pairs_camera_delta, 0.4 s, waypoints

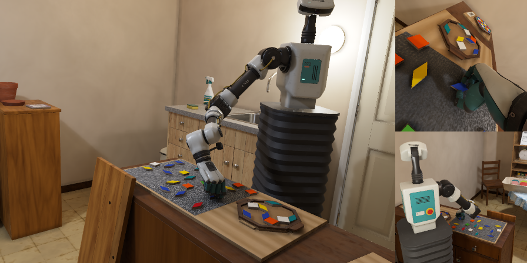R 59 246 1170, -7 97 21, 61 21 -77, 10, tips 17 29 106, 18 63 108, 7 43 71, -10 41 63, -21 39 56. Base. Camera 496, 7 -97 -21

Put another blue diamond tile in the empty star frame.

position x=+13 y=-32 z=-12 rotation rx=+0.1 ry=-1.9 rz=-0.5 grip=-10 thumb thumb_x=+0 thumb_y=+5 thumb_z=-2 index index_x=+1 index_y=-7 index_z=-3 middle middle_x=+0 middle_y=+0 middle_z=-4 ring ring_x=+0 ring_y=+0 ring_z=-4 little little_x=+0 little_y=+0 little_z=-2 | base forward=+0 left=+0 turn_left=+0.0
